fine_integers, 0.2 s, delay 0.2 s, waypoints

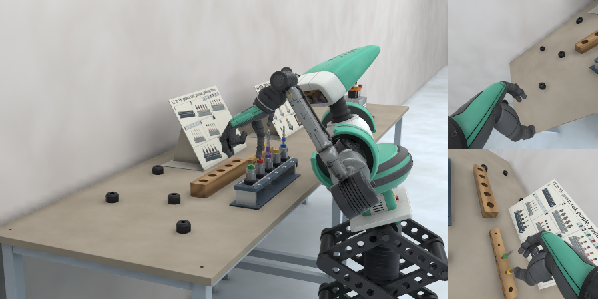R 442 -510 943, 0 1 -100, 87 49 0, 28, tips 15 25 125, 24 68 126, 6 68 125, -10 40 66, -21 39 60. L 362 425 1059, 0 -1 -100, -100 9 0, 60, tips 15 -9 124, 24 -84 125, 7 -84 125, -10 -41 66, -22 -39 60. Base. Camera 87 2038 1473, 19 -95 -24, -98 -20 0
44214,-51017,94337,-15779,-27067,-131,2834,1464,2484,12462,2376,6848,12561,609,6788,12518,-982,4041,6590,-2135,3865,5970,36161,42548,105861,21139,-23194,143,5985,1455,-918,12416,2421,-8367,12513,652,-8440,12546,-1004,-4060,6594,-2167,-3867,5975,0,0,0

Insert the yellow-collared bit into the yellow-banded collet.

44623,-52515,90932,-16662,-26674,-126,2824,1433,2551,12465,2375,6853,12560,607,6793,12515,-988,4038,6505,-2111,3861,5978,36144,42551,105862,21139,-23195,141,5987,1462,-950,12413,2420,-8382,12513,655,-8455,12549,-1007,-4062,6590,-2141,-3861,5978,-4,0,0
